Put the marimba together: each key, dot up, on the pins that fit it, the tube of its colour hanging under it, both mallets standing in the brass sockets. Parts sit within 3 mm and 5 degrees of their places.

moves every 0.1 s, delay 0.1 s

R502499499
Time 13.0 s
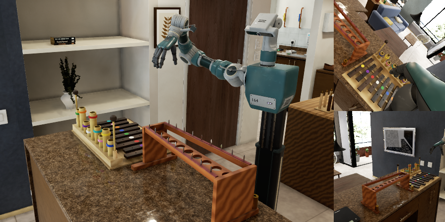C519 R503571644500600500434500425096t515488623i521606624m504606625r487607622l472604602e535570727

R502496499
R502489499e499494500
R502481500e498486500
R501474500e499479500
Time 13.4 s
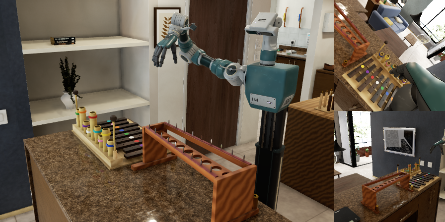C519 R503568644501600500434500425096t515488623i521606624m504606625r487607622l472604602e536568727

R501472499e501475500
R502475499e500479500
R502478499e498483500
R502483500e494491499
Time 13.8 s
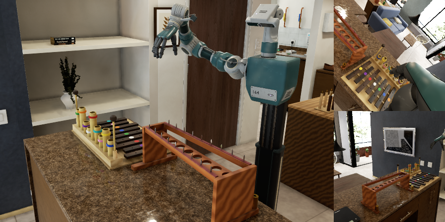C519 R503558644501600500434501425096t515488623i521606624m504606625r487607622l472604602e536557728

R501491500e494498498
Re496504499
hold
R502498499
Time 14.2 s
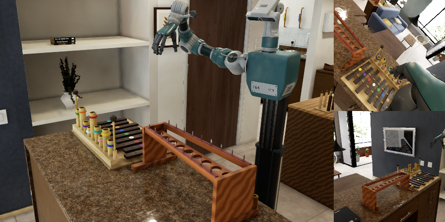C519 R503555644501600500434500425096t515488623i521606624m504606625r487607622l472604602e535554727

hold
hold
B505496505
B515487514
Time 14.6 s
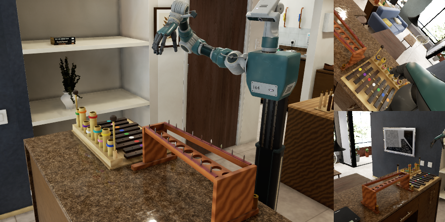C519 R503555644501600500434501425096t515488623i521606624m504606625r487607622l472604602e535554727

B528477525
B538469535
B546464541
B549461545
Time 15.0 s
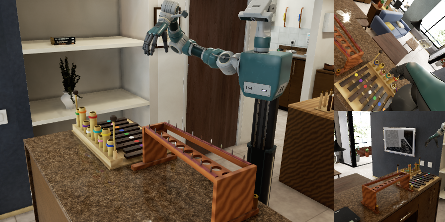C519 R492555635500600500439500421096t515488623i521606624m504606625r487607622l472604602e519554719

B549462544
B544465540
B537471533
B526479524
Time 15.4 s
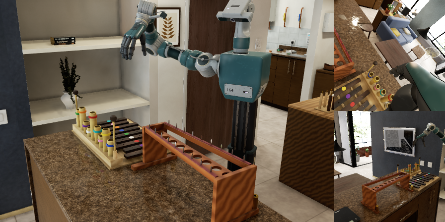C519 R467555609501600500450501413096t515488623i521606624m504606625r487607622l472604602e487553700

B514489514
hold
hold
hold
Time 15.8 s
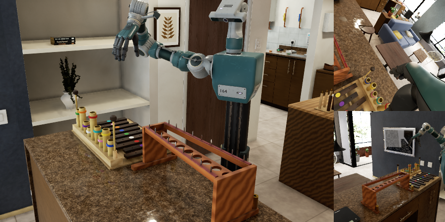C519 R463555602501600500453501412096t515488623i521606624m504606625r487607622l472604602e475554691

hold
hold
hold
hold
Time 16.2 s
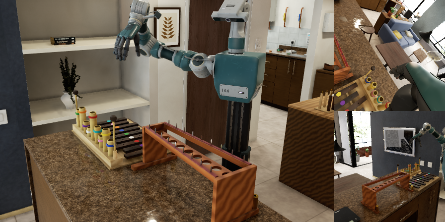C519 R463555603501600500453501412096t515488623i521606624m504606625r487607622l472604602e476554691

hold
hold
hold
hold
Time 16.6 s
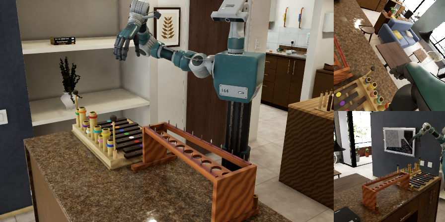C519 R463555603501600500453501412096t515488623i521606624m504606625r487607622l472604602e475554691

Rr500499500
Ri501500500m501500500r500480501l501492504
Ri502500500m502500500r501448487l503463506
Ri502500500r502437457l507439486
Rr502458447l506447460
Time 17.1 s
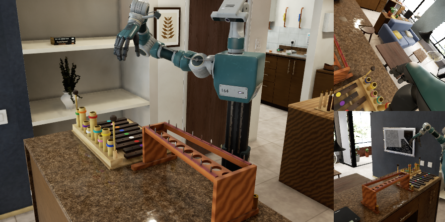C519 R463555603501600500453500412096t515488623i522605624m505606625r488582622l473592608e475554691

Rr502486461l505473456
Rr501499487l501496474
Rr500500498l500500491
Rr500500498
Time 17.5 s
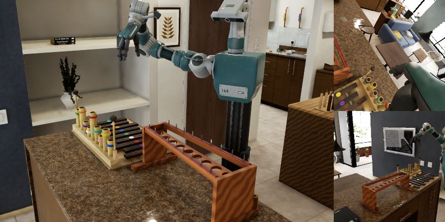C519 R463555603501600500453500412096t515488623i523606624m506606625r490540570l479538567e475554691

R500499500r500500498l500500498
R496498501499501500500r500500498l500500498
R489497503498502500500r500500498e499507501
R482496505498503500500l500500498e500506502
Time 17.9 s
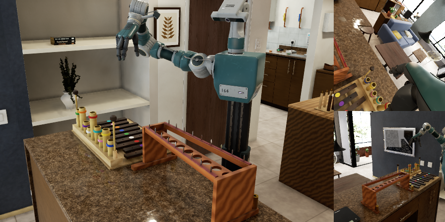C519 R462555603501600499452500412096t515488623i523606624m506606625r490540567l479539562e475554691

R475495507497504500500e500507503
R469495509496505500500e499509502
R463496512496506500500e500511504
R458498516496507501500e500511503
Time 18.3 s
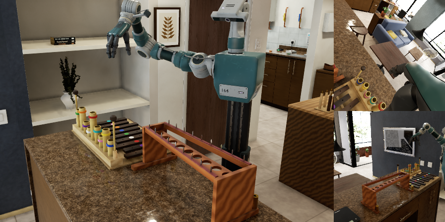C519 R450553606501600494447496415096t515488623i523606624m506606625r490540566l478539560e475556692

R454501520496507501500e501512505
R451504524496508501500e499512502
R448508527497508501500e500511503
R448512531498509501500e500512503
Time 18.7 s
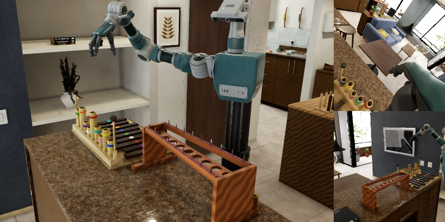C519 R430554614500599489439491422096t515488623i523606624m506606625r490540566l478539560e475561693

R449516534499509500500e499510501
R451520535500509500500e499511500
R453525536501509500500e497511499
R457527537502509501500e497511499
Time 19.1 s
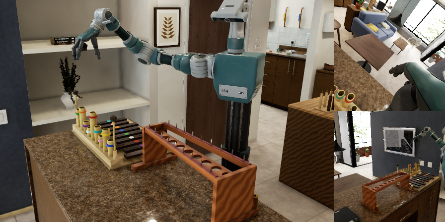C519 R408562628499599487430490430096t515488623i523606624m506606625r490540566l478539560e475565693

R462528537503508501500e497509499
R467529537504507500500e498508498
R472528534504506499500e496507496
R476527531505506499500e496505496
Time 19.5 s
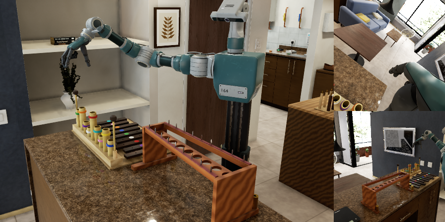C519 R393572641498600490423493436096t515488623i523606624m506606625r490540566l478539560e474570693

R481525528505505500500e496505496
R486521524504504500500
R490518521504503500500
R493513516503503499500
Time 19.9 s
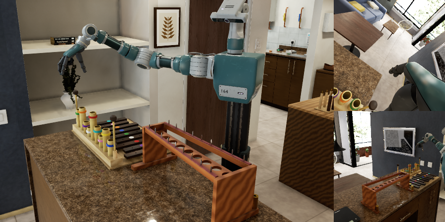C519 R383584654500600497418498442096t515488623i523606624m506606625r490540566l478539560e473572692

R496509511
R499505505501501500500
R501502502
hold
